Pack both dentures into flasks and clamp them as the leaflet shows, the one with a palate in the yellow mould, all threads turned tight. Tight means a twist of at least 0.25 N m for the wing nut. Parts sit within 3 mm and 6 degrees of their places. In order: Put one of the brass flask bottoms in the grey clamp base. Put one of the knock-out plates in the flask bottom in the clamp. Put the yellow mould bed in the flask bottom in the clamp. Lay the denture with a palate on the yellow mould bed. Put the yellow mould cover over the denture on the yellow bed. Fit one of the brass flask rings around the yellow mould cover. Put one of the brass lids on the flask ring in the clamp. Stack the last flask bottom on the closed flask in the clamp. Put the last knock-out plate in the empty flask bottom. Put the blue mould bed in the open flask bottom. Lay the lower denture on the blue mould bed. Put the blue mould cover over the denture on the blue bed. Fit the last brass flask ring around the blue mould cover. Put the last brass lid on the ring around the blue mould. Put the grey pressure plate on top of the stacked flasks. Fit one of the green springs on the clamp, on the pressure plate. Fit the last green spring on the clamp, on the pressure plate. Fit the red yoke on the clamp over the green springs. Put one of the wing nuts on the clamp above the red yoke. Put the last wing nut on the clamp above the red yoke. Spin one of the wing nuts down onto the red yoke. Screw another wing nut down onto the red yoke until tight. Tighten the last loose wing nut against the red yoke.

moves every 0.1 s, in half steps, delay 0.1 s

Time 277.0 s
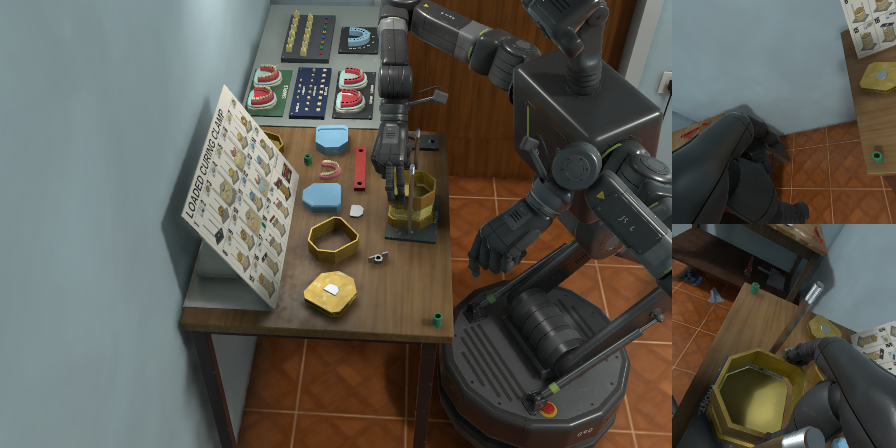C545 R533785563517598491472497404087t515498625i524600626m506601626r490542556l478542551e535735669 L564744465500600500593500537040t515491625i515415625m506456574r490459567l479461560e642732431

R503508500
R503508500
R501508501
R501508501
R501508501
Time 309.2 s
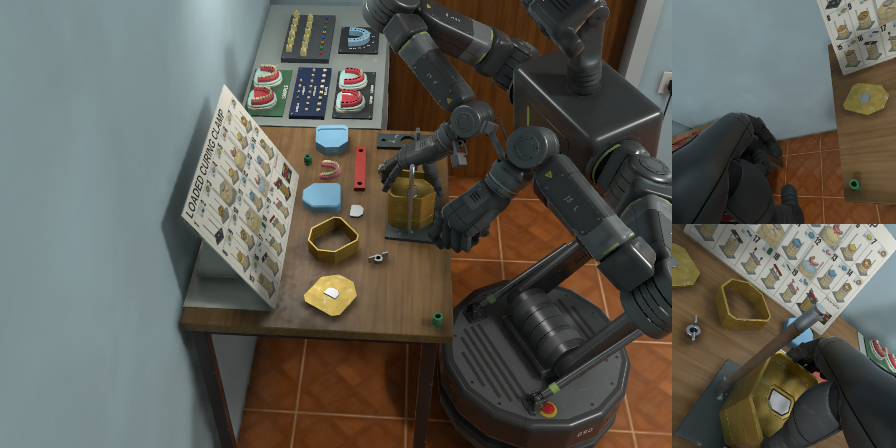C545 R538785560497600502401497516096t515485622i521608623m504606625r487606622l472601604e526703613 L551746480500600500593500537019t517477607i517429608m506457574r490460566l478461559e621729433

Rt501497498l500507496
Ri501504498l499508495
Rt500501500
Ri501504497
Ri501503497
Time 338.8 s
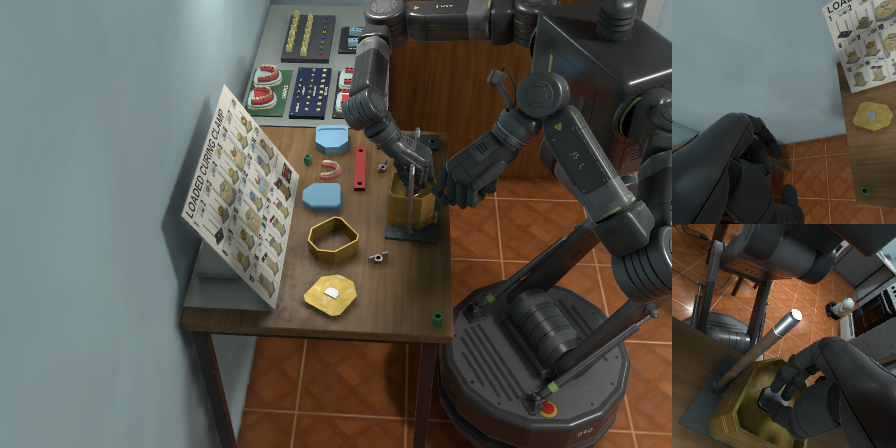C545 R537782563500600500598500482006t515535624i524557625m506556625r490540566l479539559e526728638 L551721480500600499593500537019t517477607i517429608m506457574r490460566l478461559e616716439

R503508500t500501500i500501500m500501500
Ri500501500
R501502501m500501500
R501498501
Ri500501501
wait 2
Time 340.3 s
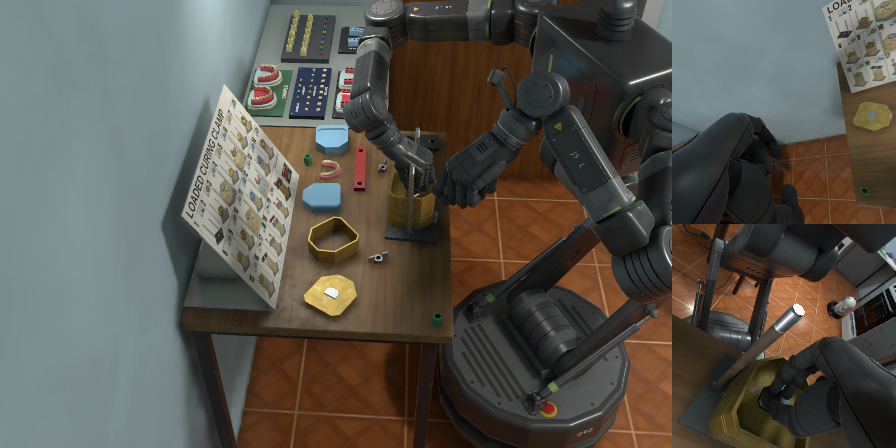C545 R538784562500600500599500483006t515536624i523557625m506558625r490540566l479539560e525728637 L551721480500600499593500537019t517477607i517429608m506457574r490460566l478461559e616716439

R504500499500496500500
R504502499i501502500
R504500499500498500500
R503500500
Ri500502500
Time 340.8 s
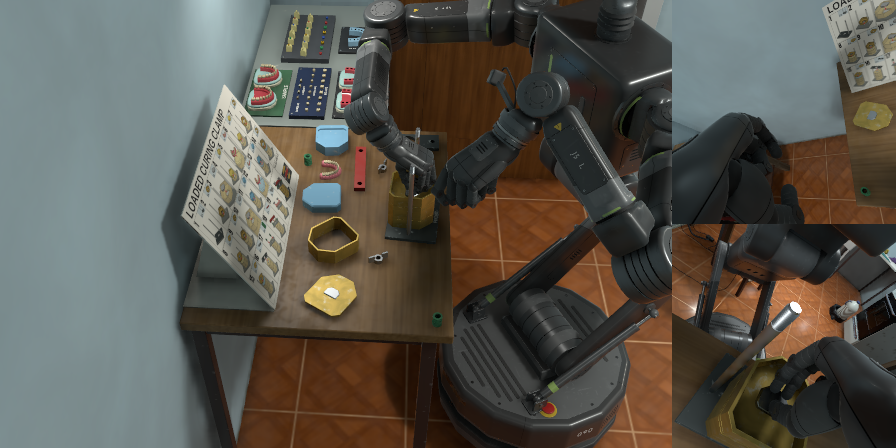C545 R538784561500600500599500485006t515536624i524558625m506558625r490540566l479539560e525728636 L551721480500600499593500537019t517477607i517429608m506457574r490460566l478461559e616716439

Rt499499501
Ri500502501
R501498501t500501500i499500500m500499500
R501494501t500499500i500499500m500500501
R501490501t499497500i500500499m500502500
R501488501t499492500i500506500m500508500
Rt500487500i500512500m500513499
Rt500488500i500512501m500512500
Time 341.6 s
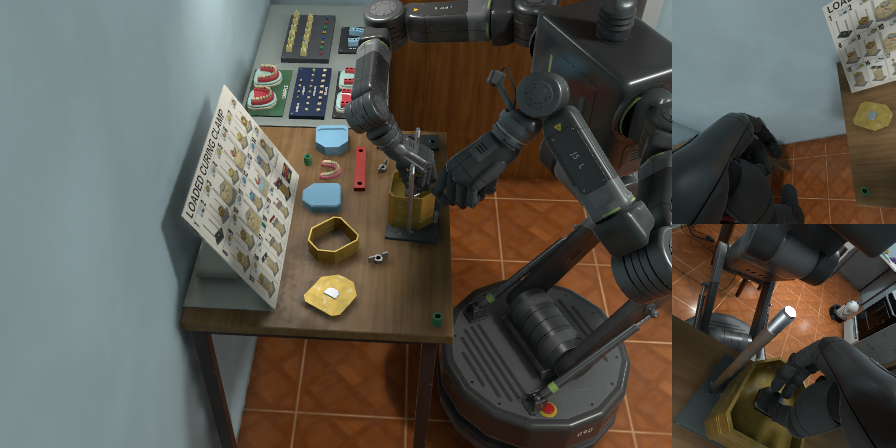C545 R538782561500600500599501485015t515532624i524562625m506562625r490540566l479539560e525728636 L551721480500600500593500537019t517477607i517429608m506457574r490460566l478461559e616716439

hold
hold
Ri500501500
hold
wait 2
R500480503
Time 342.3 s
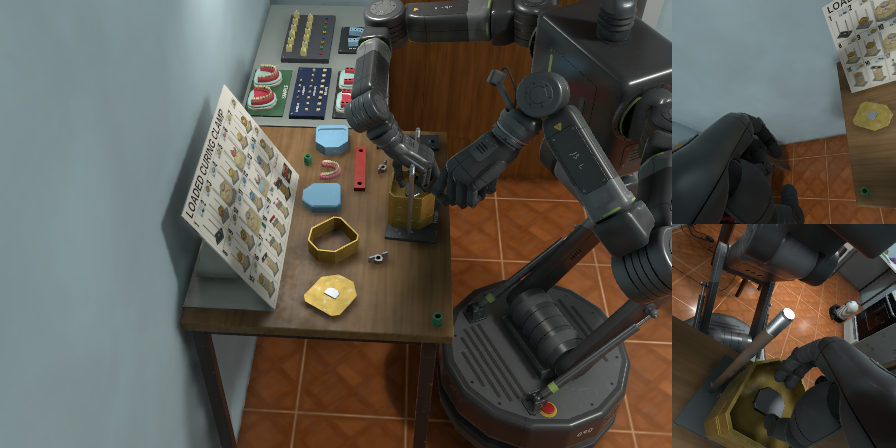C545 R538782561500600500599500485035t515521624i524572626m506572625r490540566l479539560e525728636 L551721480500600499593500537019t517477607i517429608m506457574r490460566l478461559e616716439

R500458503t500498500i500502500m500502500
R497436508499504501500t500492500i500508500m500508500
R491426517500508500500t500487500i500513500m500513500
R484420527500514500500t500483500i500516500m500516500e505460534
R480420534500520500500t500482500i500517500m500517500e509458541
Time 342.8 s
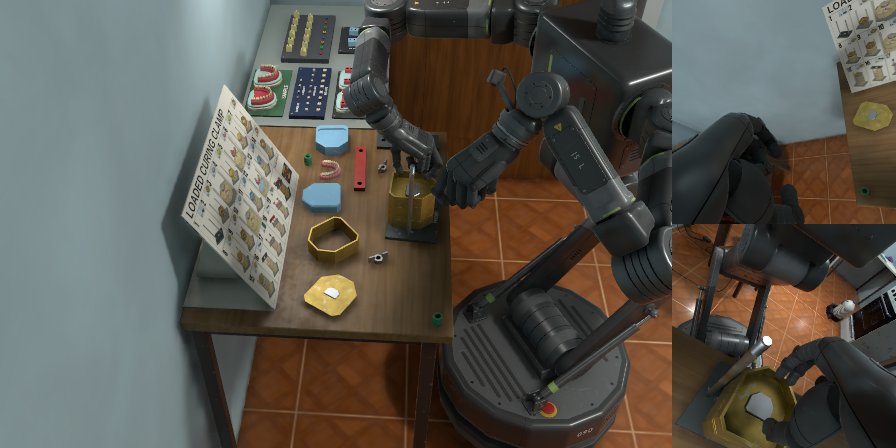C545 R537769563499600500598501481055t515512625i524582626m506582625r490540566l479539560e526721640 L551721480500600500593500537019t517477607i517429608m506457574r490460566l478461559e616716439

R478422538500522500500t501483500i500517500m500518500e514462548
R475424541499522499500t501485499m500515500
R470432546499526499500i500508499
R464444555501532499500t500496499
R458468563501538499500
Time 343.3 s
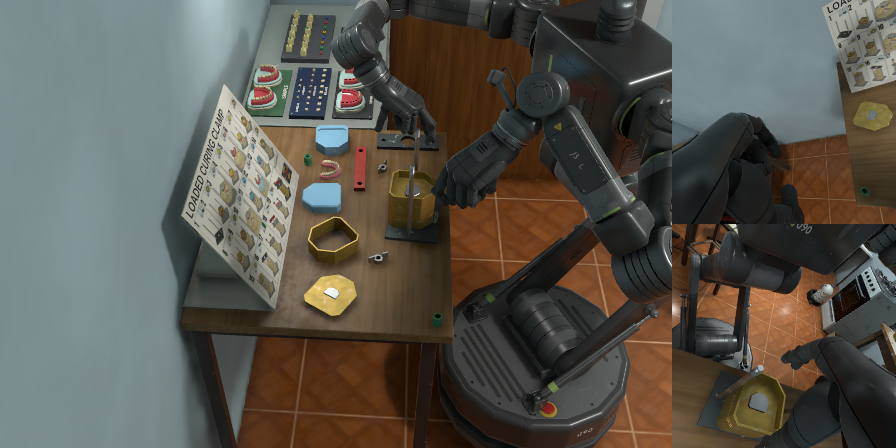C545 R530751574500600499592500462096t516489624i524603625m506605626r490540566l479539560e530714653 L551721480500600500593500537019t517477607i517429608m506457574r490460566l478461559e616716439

R455492569500542500500
R457522567500540500500e539504566
R460540565500538500500
R461550560500536500500
R462554559500534500500
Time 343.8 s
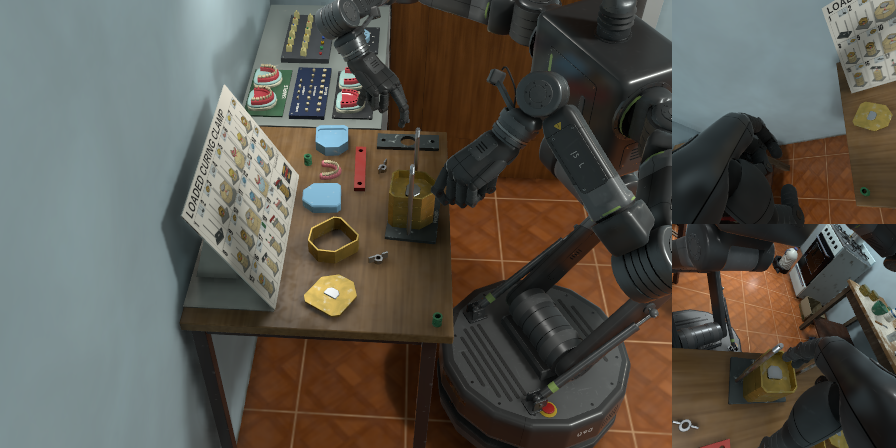C545 R519754590500600499574499433096t515489623i524605624m506605626r490540566l479539560e540716669 L550721480500600499593500536019t517477607i517429608m506457574r490460566l478461559e616716439

R463554556500534500500
R464556558500534500500
R464554558500534500500
R465554556501534501500
R464554555501534501500
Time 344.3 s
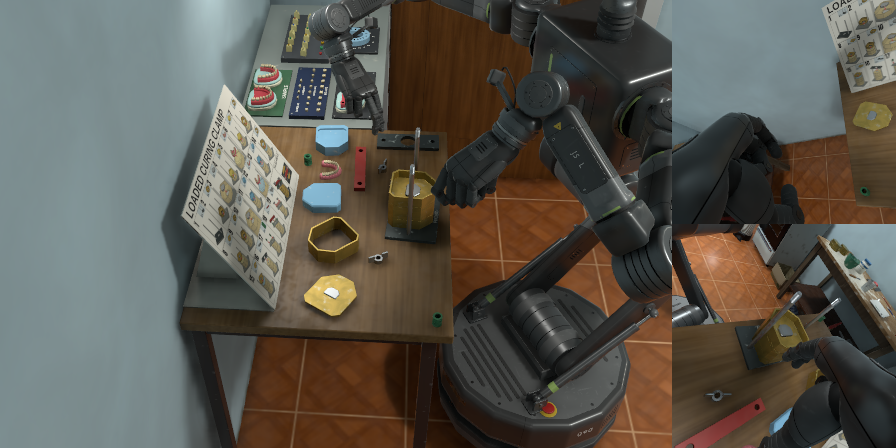C545 R509768604501600499551499414096t515489623i524605624m506605626r490540566l479539560e548720678 L550721480500600499593500537019t517477607i517429608m506457574r490460566l478461559e616716439

R463554556499534501500
R463554556499534501500
R464552555500534500500
R464554555501534501500
R464554555501534501500
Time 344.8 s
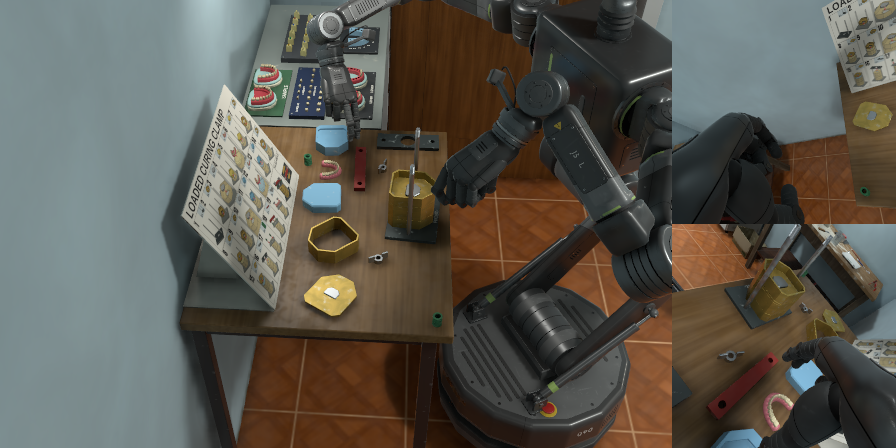C545 R500782618501600499523498403096t515489623i524605624m506605626r490540566l479539560e554722683 L551721480500600499593500537019t517477607i517429608m506457574r490460566l478461559e616716439

R467554552500530500500
R471548545499526501500
R480540531500520503500
R488528517501512501500e500500500
R497516506e494494497
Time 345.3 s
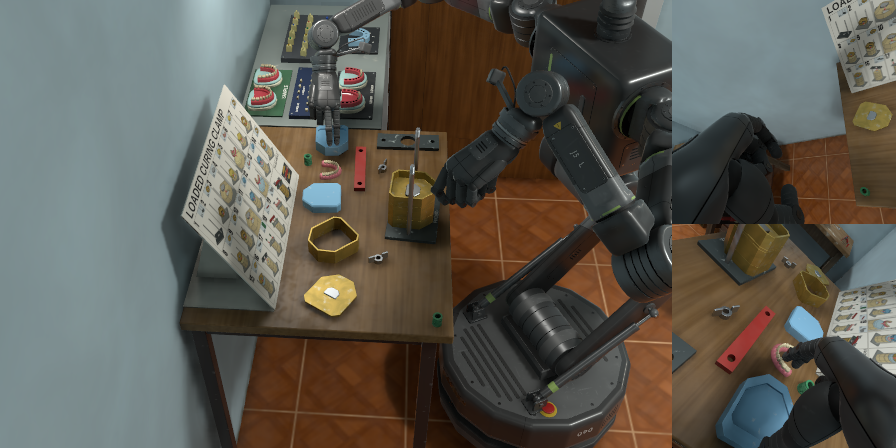C545 R492795629500600498500498400096t515489623i524605624m506605626r490540566l479539560e555724684 L550721480500600499593500537019t517477607i517429608m506457574r490460566l478461559e616716439

Re499498499
hold
R503498500500500500500
hold
R501508499
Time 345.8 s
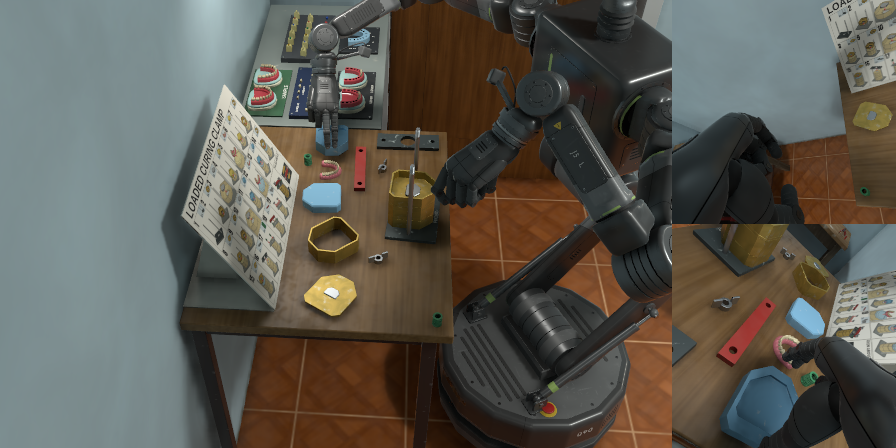C545 R492797630500600499499499400096t515489623i524605624m506605626r490540566l479539560e555724684 L551721480500600499593500537019t517477607i517429608m506457574r490460566l478461559e616716439

R503530497
R504536496t500504501i500491501m500495500
R504522499t500510501i500486501m500490500
Rt500512501m500489500
Rt500503501i500501500m500495500
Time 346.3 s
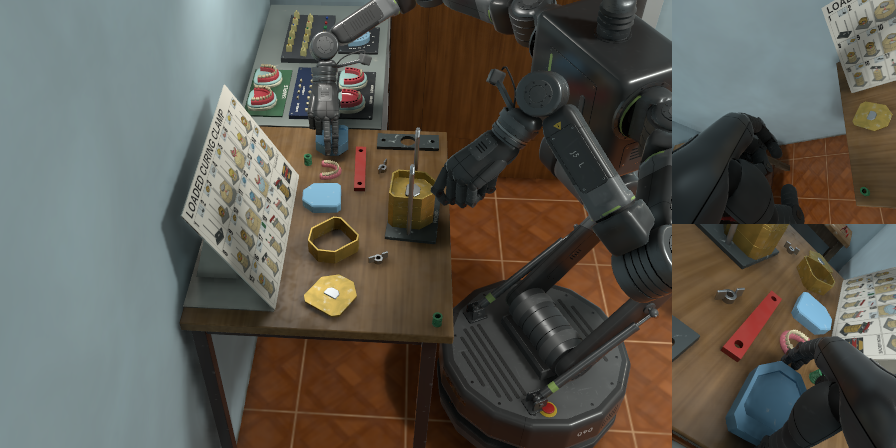C545 R492802630500600499499499400088t515494624i524596625m506598626r490540566l479539560e554726683 L550721480500600499593500537019t517477607i517429608m506457574r490460566l478461559e616716439

Rt500511502i499495501r500500499l500501499
Rt500523503i499489502m500494500r500500497l500500498
Rt501532502i499484502m500489500l501500497
Rm500488500r500500497l501500497
Rt502530501i499481501m500486500r500500497
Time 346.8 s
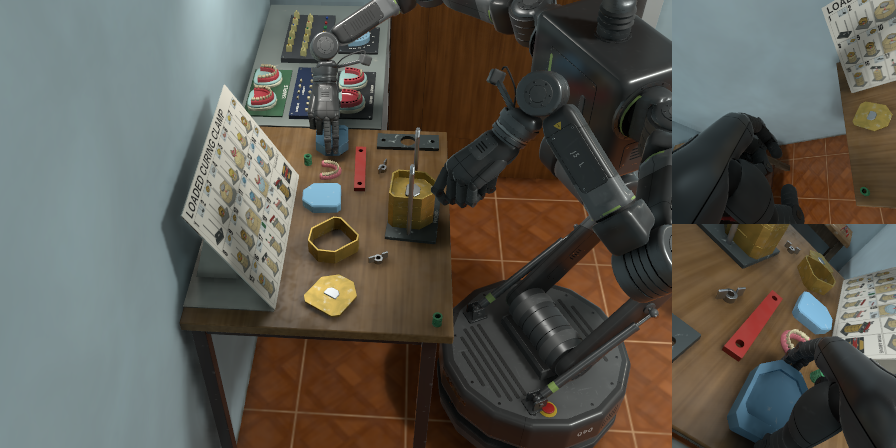C545 R492802630500600499499499400084t515497625i524597626m506597626r490540563l479539557e554726683 L550721480500600499593500537019t517477607i517429608m506457574r490460566l478461559e616716439

Rt502529500l500500497
Rr500500497
hold
Rm499487499r500501497l500501498
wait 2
R501496496i499483501r500501498l500501499
hold
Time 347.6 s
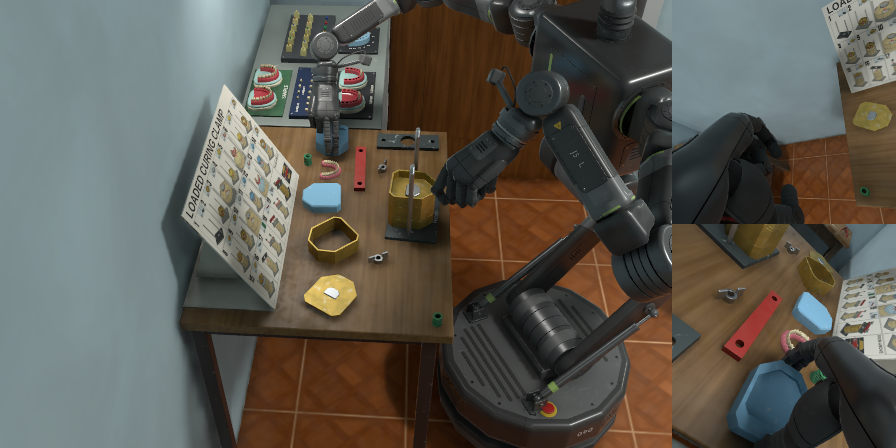C545 R492802630500600498499498400084t515496625i524595626m506596626r490541558l479540552e554726683 L550721480500600499593500537019t517477607i517429608m506457574r490460566l478461559e616716439

hold
Rr500501499l500501499
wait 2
R501494499
R503488497
R503474494
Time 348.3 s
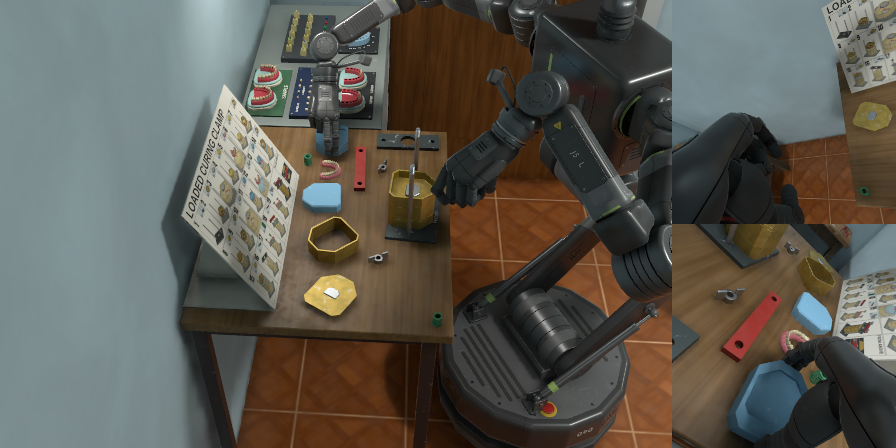C545 R492802629500600498499498400084t515496625i524595626m506596626r490542556l478542551e554726683 L550721480500600499593500537019t517477607i517429608m506457574r490460566l478461559e616716439

R507460490500496500500
R517444475500486500500
R532430455499474501500
R545418437500462503500
R552414427501456501500
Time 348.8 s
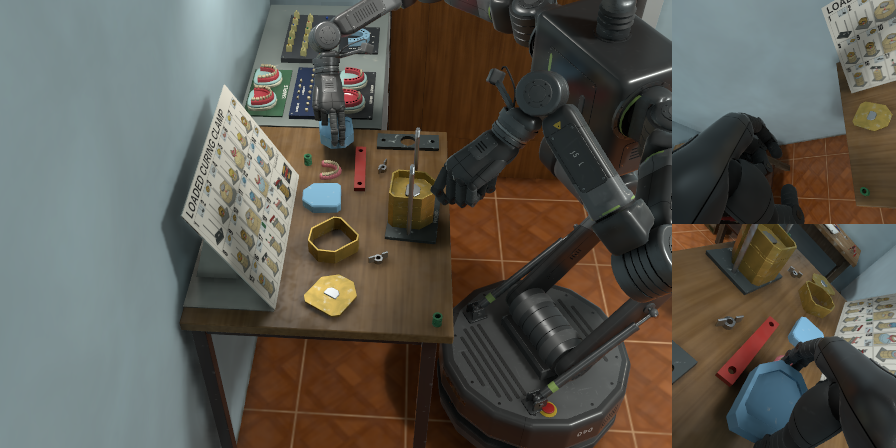C545 R497788621500600498515498401084t515496625i524595626m506596626r490542556l478542551e555723684 L550721480500600499593500537019t517477607i517429608m506457574r490460566l478461559e616716439

R553412420500454500500e472480480
R555412419500454500500e468480476
R556412420500452500500
R556412420500452500500
R556412420499452499500
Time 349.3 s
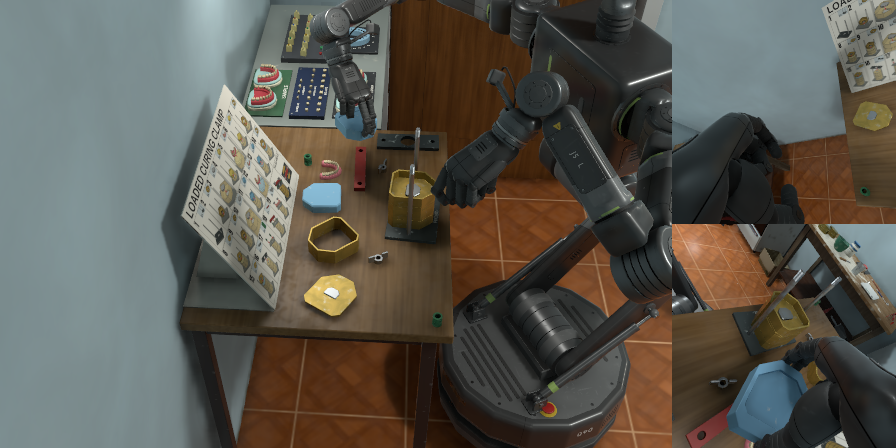C545 R511767602499600498554499416084t515496625i524595626m506596626r490542556l478542551e547719677 L550721480500600499593500537019t517477607i517429608m506457574r490460566l478461559e616716439

R556412420499454499500
R556412420500454500500
R553414420500454500500
R558414419500452500500e449466419
R558418419500452500500e453458412
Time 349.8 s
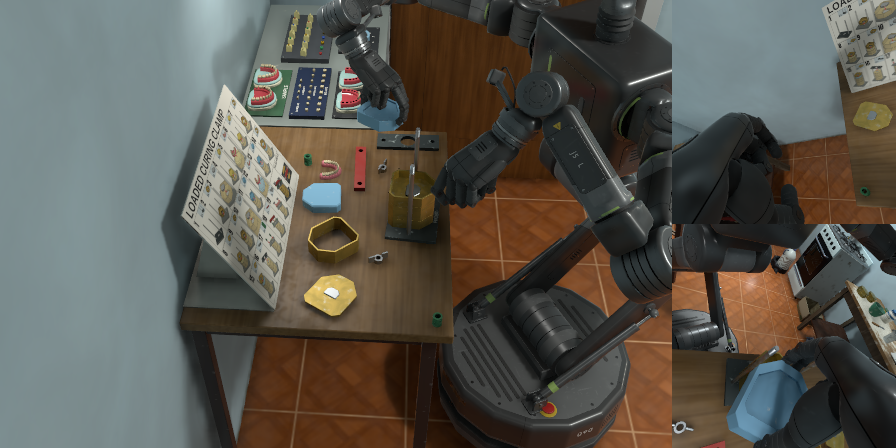C545 R524746582500600498583499444084t515496625i524595626m506596626r490542556l478542551e534713660 L550721480500600499593500537019t517477607i517429608m506457574r490460566l478461559e616716439

R561432413500448500500
R561462413499448499500
R548524431499458499500
R532580458500474500500e484534452
R519616479500486500500e492548477
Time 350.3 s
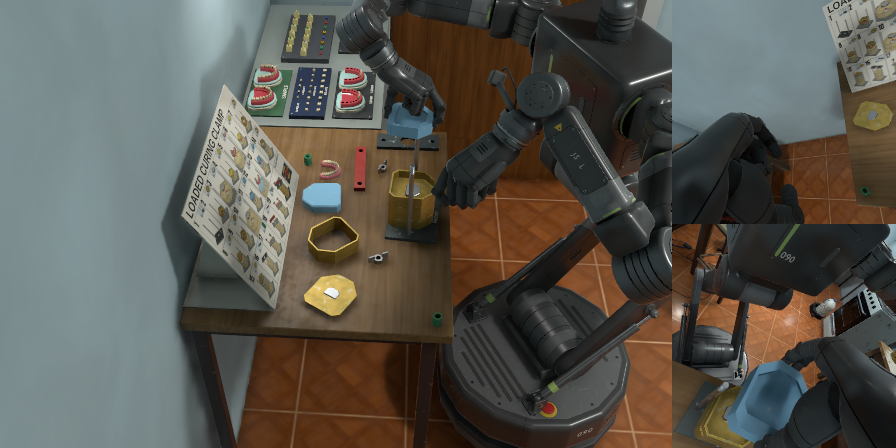C545 R537745563501600499598499479084t515496625i524595626m506596626r490542556l478542551e525712639 L551721479500600500593500537019t517477607i517429608m506457574r490460566l478461559e616716439

R511620489497492500500e496552487
R509612494497496500500e500556497
R506594497499498501500e501546499
R503570500e501532496
R501548501e501520499
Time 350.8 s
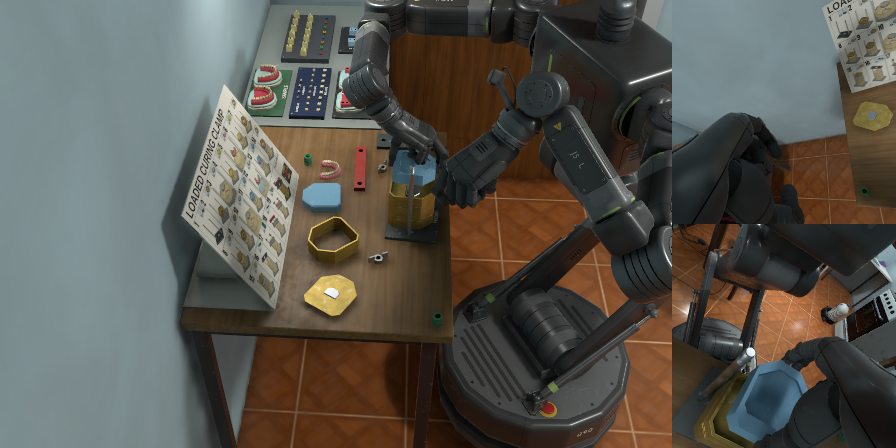C545 R538771561501600498599499483084t515496625i524595626m506596626r490542556l478542551e525723638 L551721480500600499593500537019t517477607i517429608m506457574r490460566l478461559e616716439

R500522500500500500500
R501506501
hold
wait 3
R501496504
hold
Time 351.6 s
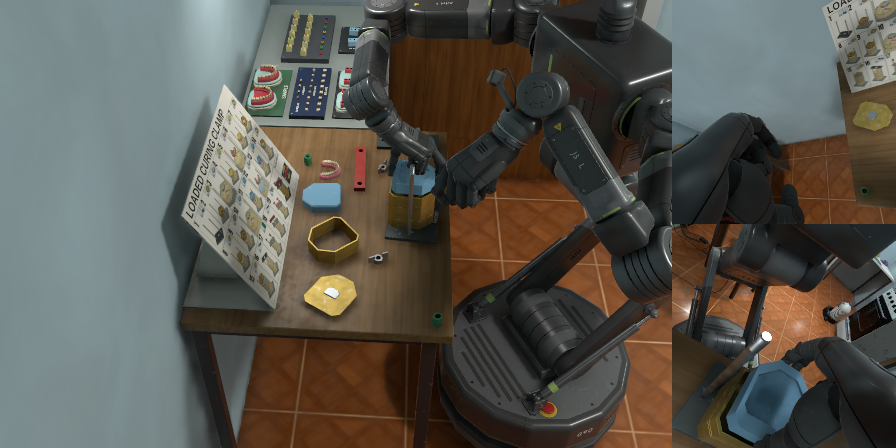C545 R538775561501600498599499483084t515496625i524595626m506596626r490542556l478542551e525725638 L551721480500600499593500537019t517477607i517429608m506457574r490460566l478461559e616716439

hold
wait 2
R501500501
R501504501
R501508501499498501500
R501510501
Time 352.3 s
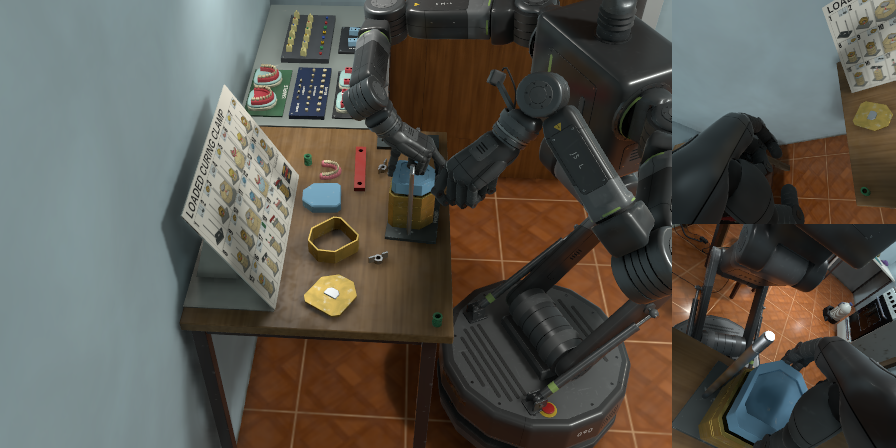C545 R538776561501600498599499484084t515496625i524595626m506596626r490542556l478542551e525725638 L551721480500600499593500537019t517477607i517429608m506457574r490460566l478461559e616716439

R503510503
R503508503
R501510501
R501496501
hold
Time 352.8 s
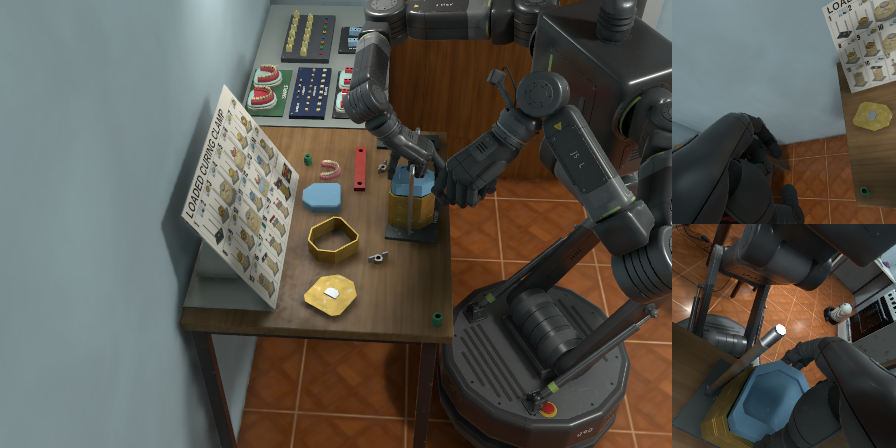C545 R538778562501600497599498484084t516496625i524595626m506596625r490542556l478542551e526727638 L551721480500600499593500537019t517477607i517429608m506457574r490460566l478461559e616716439

hold
Rt500529501i498483501m501487500
hold
hold
R500494500
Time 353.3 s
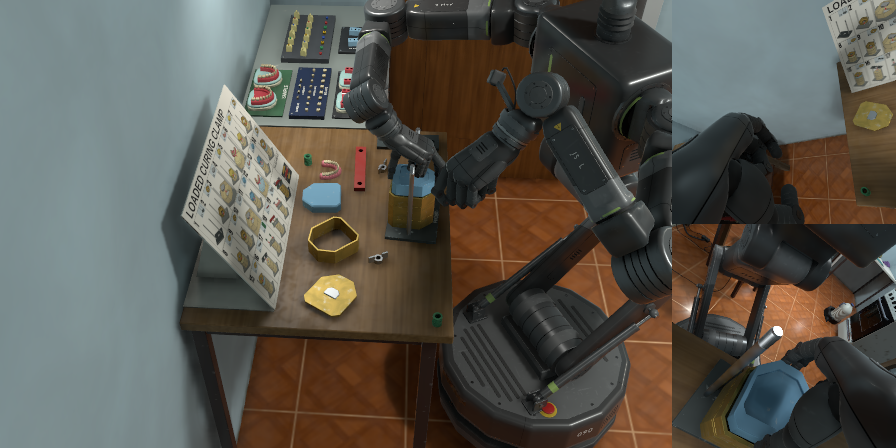C545 R538777562501600498599499484084t515496625i524595626m507596626r490542556l478542551e525726638 L551721480500600499593500537019t517477607i517429608m506457574r490460566l478461559e616716439

R500492500
hold
R503494500
hold
hold
hold
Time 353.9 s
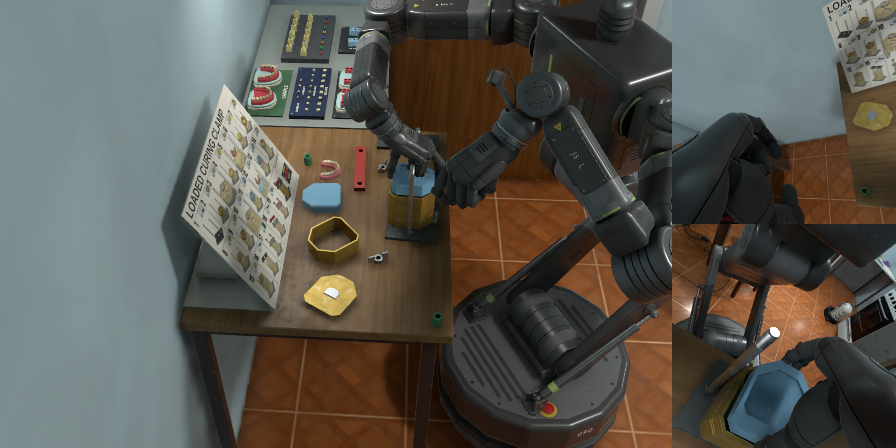C545 R538776561501600498599499484084t515496625i524595626m507596626r490542556l478542551e525726638 L551721480500600499593500537019t517477607i517429608m506457574r490460566l478461559e616716439

R503496503501502499500
R503496503506504500500t502529501m500487500
R503500503508504500500
R501504501
R501506501
R501506501
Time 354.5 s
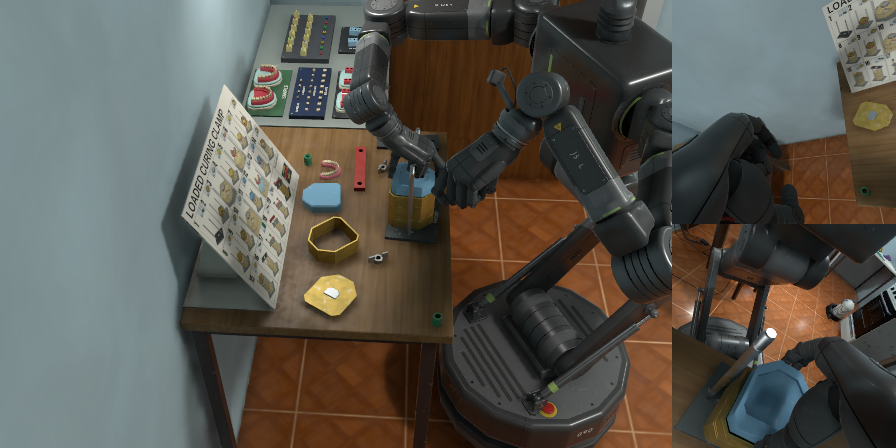C545 R538777562501600502598499482084t515496625i524595626m507596626r490542556l478542551e525726637 L551721480500600499593500537019t517477607i517429608m506457574r490460566l478461559e616716439

R503508503
R501508501
R501508501
R501506501
R501504501
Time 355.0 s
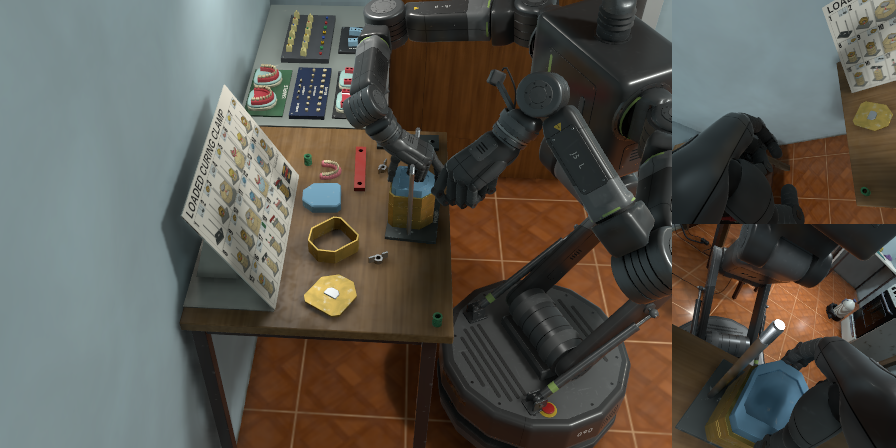C545 R538780562501600502598499482084t515496625i524595626m507596626r490542556l478542551e525727637 L551721480500600499593500537019t517477607i517429608m506457574r490460566l478461559e616716439

R501502501
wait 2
R501496501500500500500t503529501m499487500
hold
R501498501
R501498501
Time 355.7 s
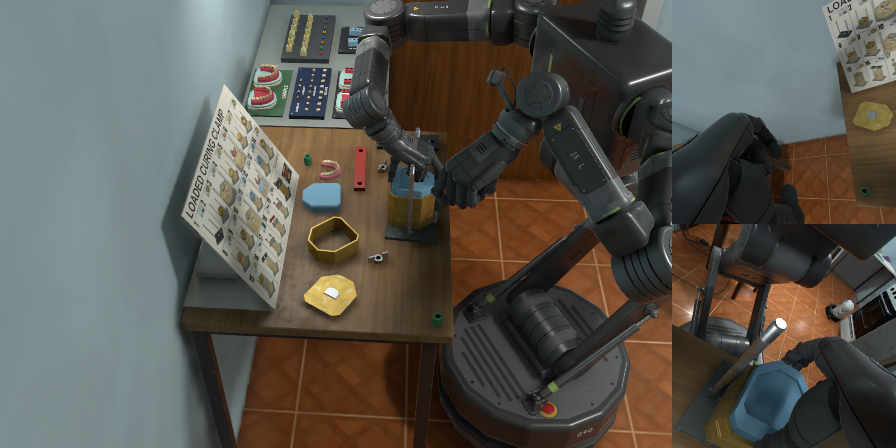C545 R538780562501600501598499482084t516496625i523595626m506596626r490542556l478542551e525728637 L551721480500600500593500537019t517477607i517429608m506457574r490460566l478461559e616716439

R501500501t501518502i499489501m500492500
Rt500503500i500498500m500499500
Rt500499500i500501500m500501500
Rt500499500i500502500m500502500
R501498501t500499500i500502500m500502500
Rt500499500i500502500m500503500
Rt500496499i500503500m500506500r500499502l500499502
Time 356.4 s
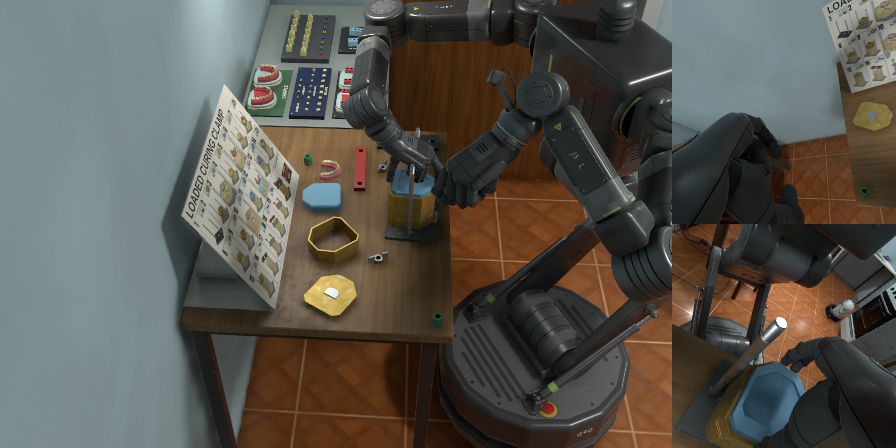C545 R538780562501600501598499482090t516493624i524598625m506599626r490542556l478542551e525728637 L551721480500600499593500537019t517477607i517429608m506457574r490460566l478461559e616716439

Ri500503500r500499504l500499503
Rt500498500i500504500r500497505l501498506
Rr500499506
Rl500500503
Rm500500499r500501503l500500502
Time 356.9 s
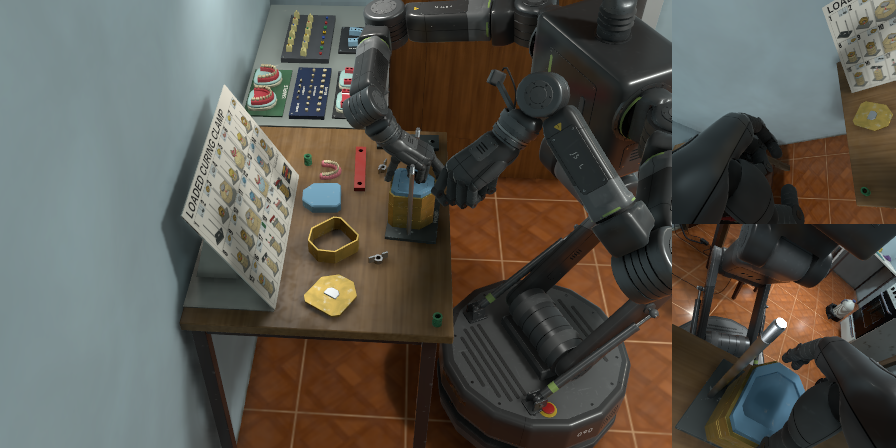C545 R538780562501600502598499482096t516490624i524604625m506604626r490540563l478540557e525728637 L551721480500600499593500537019t517477607i517429608m506457574r490460566l478461559e616716439

R501488501r500500502l500500502
R501460501r500500502l501499502
R501430501
R501410501
R503416500e497458500
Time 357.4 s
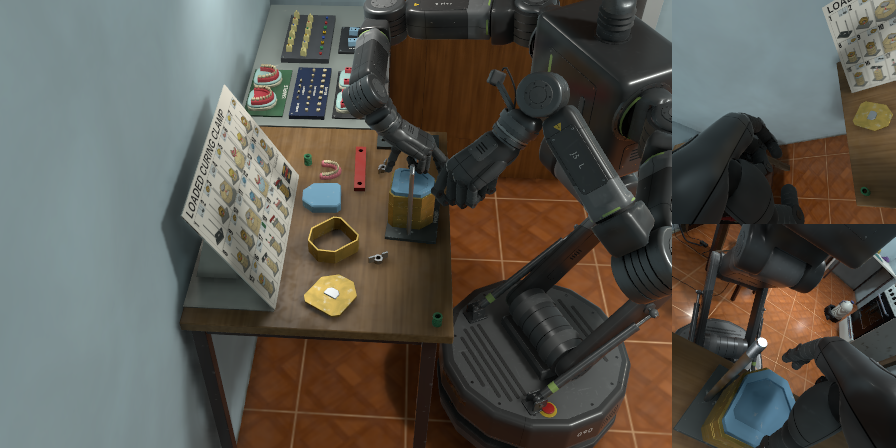C545 R538768562501600501598499482096t516490624i524604625m506603625r490540566l479539559e525723637 L551721480500600499593500537019t517477607i517429608m506457574r490460566l478461559e616716439

R503450500
hold
R501498501500500500500
hold
hold
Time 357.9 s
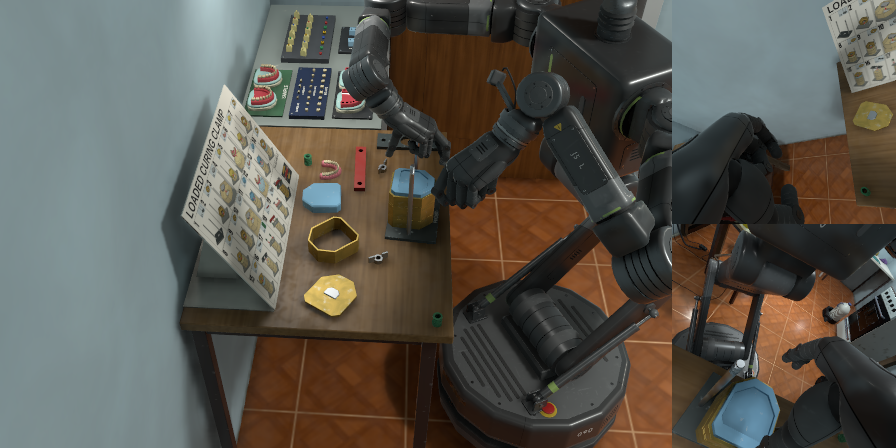C545 R538762562501600501598499482096t516490624i524604625m506603625r490540566l479539559e525719637 L550721480500600500593500537019t517477607i517429608m506457574r490460566l478461559e616716439

Ri499500500m500497500
Rt500499500i497501500m499478497
Ri494502499m499451480
Rt500498499i493502499m500449460
Rm501467457
Rm501487473
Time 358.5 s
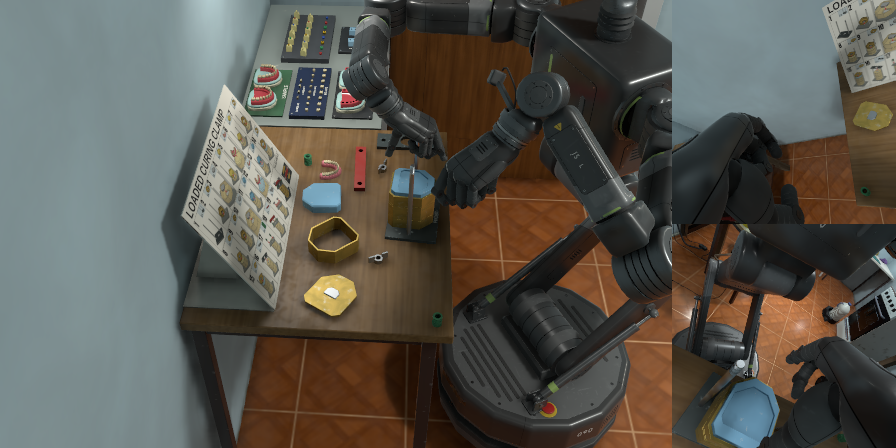C545 R538762562501600501598499482072t516489623i516606624m505547588r490540566l479539559e525719637 L551721480500600499593500537019t517477607i517429608m506457574r490460566l478461559e616716439

Ri499500500m501497491
Rm500499494
hold
R497492506500504500500t500511502i500495502
R489480514503510500500t500516502i500490502
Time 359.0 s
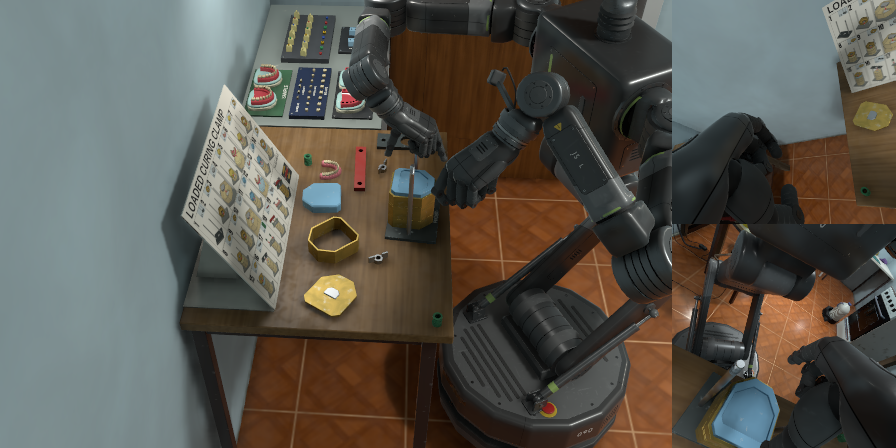C545 R538762562501600501598499481069t516490623i515605624m506544574r490540566l479539559e525719637 L551721480500600500593500537019t517477607i517429608m506457574r490460566l478461559e616716439

R473484527507522499500t500512501i500489501
R454510539511538497500t499505500i499489500
R440538550517550495500t499503500i499496500
R434550556517556492500t500503500
R433550557516556490500t500508500i500496500m500500499r500500499e518512547
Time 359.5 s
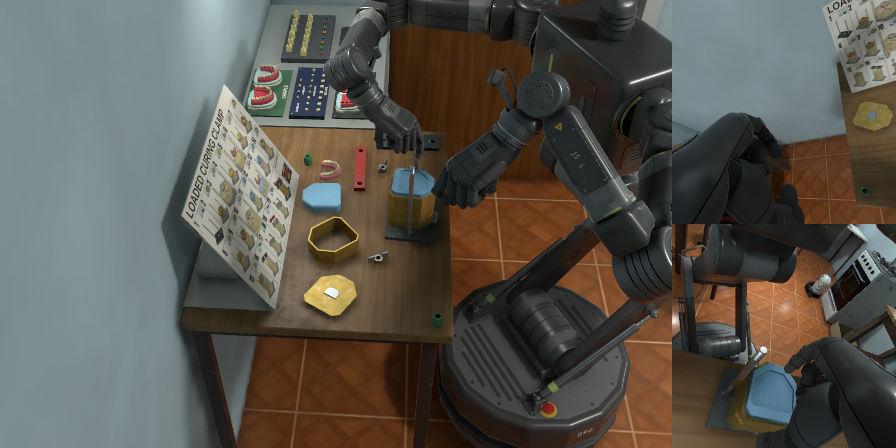C545 R527766572507599511587499450049t515504624i514592626m506544574r490540566l479539559e528721647 L551721480500600499593500537019t517477607i517429608m506457574r490460566l478461559e616716439

R433552557514556492500t500501500i501500500m500499500r500500501
R433550554513556490500t500502500i501498500r500500501
R433550554513556487500t500497500m500500501
R433550557511556486500i500499500
R433550557509554486500
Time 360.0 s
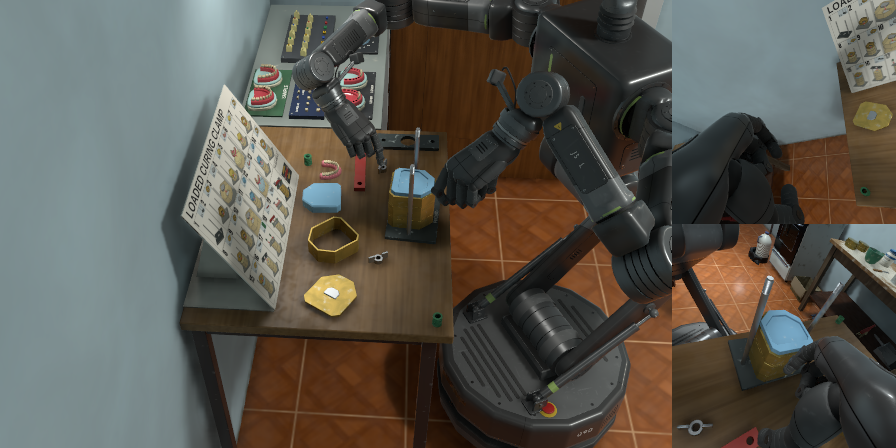C545 R510779586525596515553499415046t515505625i515589626m506543574r490540566l479539559e532725655 L551721480500600499593500537019t517477607i517429608m506457574r490460566l478461559e616716439

R433550557507556485500e510516516
R433550557507556485500e504516507
R434552559504554484500e506520503
R438550554503550486500
R450546546502542487500
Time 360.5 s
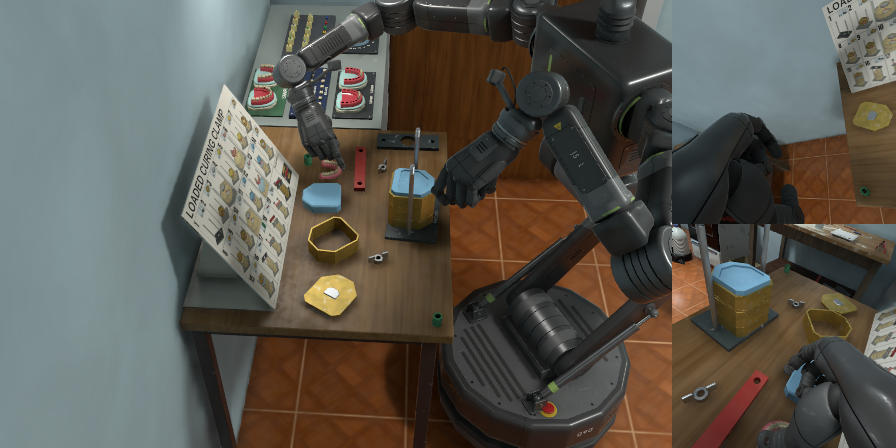C545 R493792600543590503508499400046t515505624i515589626m506544575r490540566l479539559e533730657 L550721480500600499593501537019t517477607i517429608m506457574r490460566l478461559e616716439

R466540531500530492500
R483526517500518497500
R494512506
hold
hold
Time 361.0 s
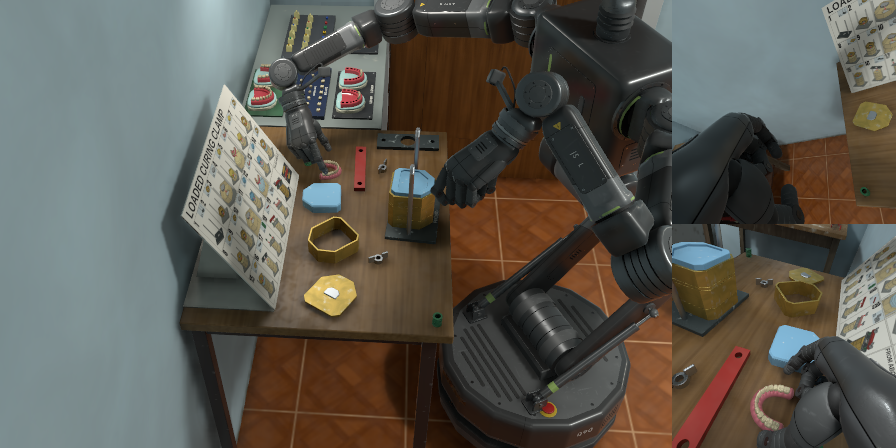C545 R488799604546588496492500400046t515505624i515589626m506544575r490540566l479539559e533734655 L550721480500600499593500537019t517477607i517429608m506457574r490460566l478461559e616716439

hold
hold
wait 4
R504520499500500497500
R506540497t500502500i500499500
R504536496t500508500i500493500
